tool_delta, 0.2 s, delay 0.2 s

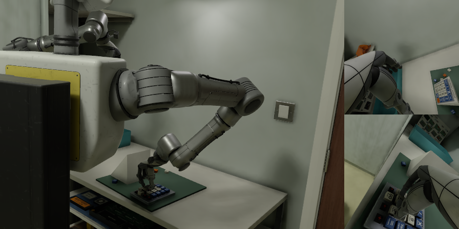R -70 569 1237, 0 100 0, -68 0 73, 4, tips 17 36 122, 19 66 124, 7 48 69, -11 46 62. L -253 128 1415, 0 100 0, -32 0 -95, 104, tips 9 10 133, 25 -112 135, 6 -113 135, -11 -113 131. Base. Camera 621, 1 20 98, 100 -7 0

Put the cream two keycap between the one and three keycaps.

R501499510500500499496t501506498i500495498m500500500r500499500 L500500500500500500500 B500500500
